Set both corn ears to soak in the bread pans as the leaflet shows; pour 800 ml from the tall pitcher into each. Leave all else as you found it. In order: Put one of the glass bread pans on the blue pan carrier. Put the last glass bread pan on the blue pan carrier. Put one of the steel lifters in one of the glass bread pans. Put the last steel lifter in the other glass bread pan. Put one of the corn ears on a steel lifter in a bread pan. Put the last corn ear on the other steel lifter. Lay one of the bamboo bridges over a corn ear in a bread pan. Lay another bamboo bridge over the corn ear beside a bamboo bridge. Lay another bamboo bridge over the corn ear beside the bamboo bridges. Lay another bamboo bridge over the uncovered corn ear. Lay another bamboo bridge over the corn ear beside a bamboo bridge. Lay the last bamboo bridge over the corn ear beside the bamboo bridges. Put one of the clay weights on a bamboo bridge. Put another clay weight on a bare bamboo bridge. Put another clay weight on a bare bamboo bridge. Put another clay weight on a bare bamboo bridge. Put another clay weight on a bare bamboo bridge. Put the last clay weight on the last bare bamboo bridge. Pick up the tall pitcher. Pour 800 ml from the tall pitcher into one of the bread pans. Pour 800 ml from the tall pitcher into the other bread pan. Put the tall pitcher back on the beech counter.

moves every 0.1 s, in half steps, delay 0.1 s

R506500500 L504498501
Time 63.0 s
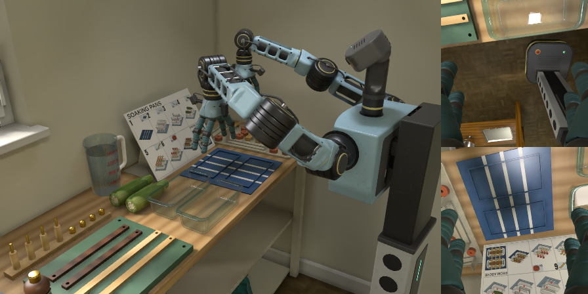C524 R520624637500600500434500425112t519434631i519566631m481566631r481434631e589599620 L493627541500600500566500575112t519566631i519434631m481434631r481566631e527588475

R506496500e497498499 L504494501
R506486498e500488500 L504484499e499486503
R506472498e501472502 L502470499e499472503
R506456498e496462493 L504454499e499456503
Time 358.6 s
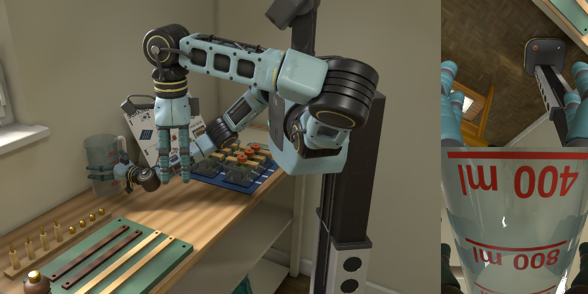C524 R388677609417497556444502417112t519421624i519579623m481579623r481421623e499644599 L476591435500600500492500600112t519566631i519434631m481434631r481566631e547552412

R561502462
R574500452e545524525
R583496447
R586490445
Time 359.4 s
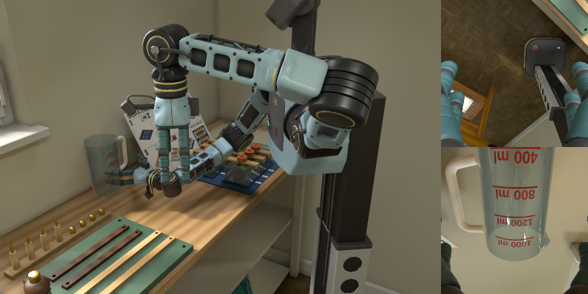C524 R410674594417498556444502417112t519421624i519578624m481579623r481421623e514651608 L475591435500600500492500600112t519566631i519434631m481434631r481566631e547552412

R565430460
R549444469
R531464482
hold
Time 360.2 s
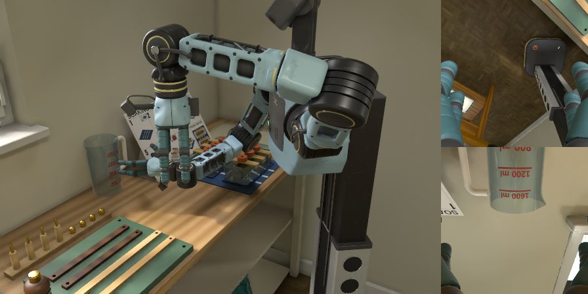C524 R423661585417498556444502417112t519421624i519578624m481579623r481422623e520653611 L475591435500600500492500600112t519566631i519434631m481434631r481566631e547552412

hold
R502500503
hold
hold
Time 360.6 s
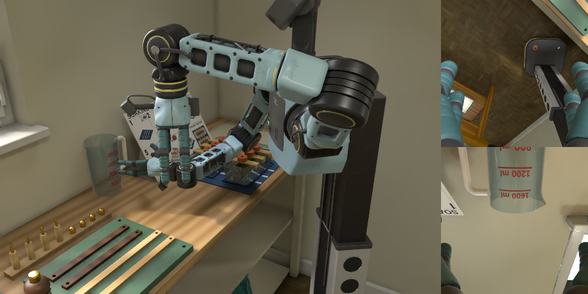C524 R423661585417497556444502417112t519421624i519578624m481579623r481422623e520653611 L476591435500600500492500600112t519566631i519434631m481434631r481566631e547552412

hold
R501498502
hold
hold
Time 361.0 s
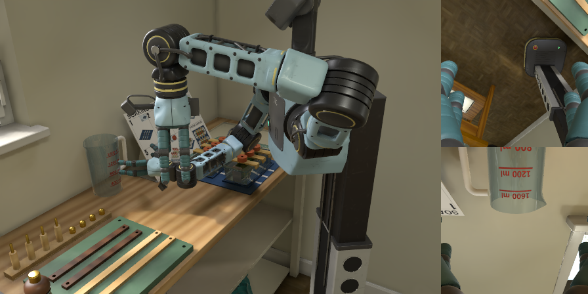C524 R423661586417497556444502417112t519421624i519578624m481579623r481422623e520653611 L476591435500600500492500600112t519566631i519434631m481434631r481566631e547552412

hold
hold
hold
hold
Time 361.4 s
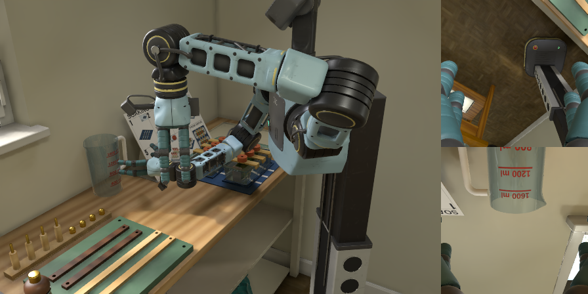C524 R423661586417497556444502417112t519421624i519578624m481579623r481422623e520653611 L476591435500600500492500600112t519566631i519434631m481434631r481566631e547552412

hold
hold
hold
hold
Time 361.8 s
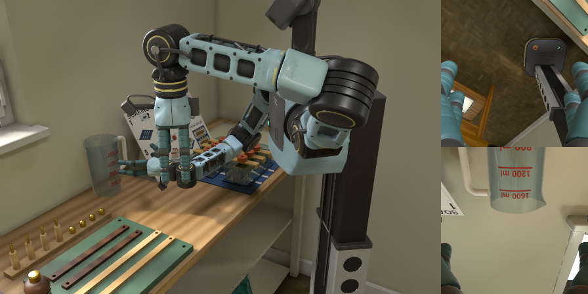C524 R423661586417497556444502417112t519421624i519578624m481579623r481422623e520653611 L476591435500600500492500600112t519566631i519434631m481434631r481566631e547552412

done
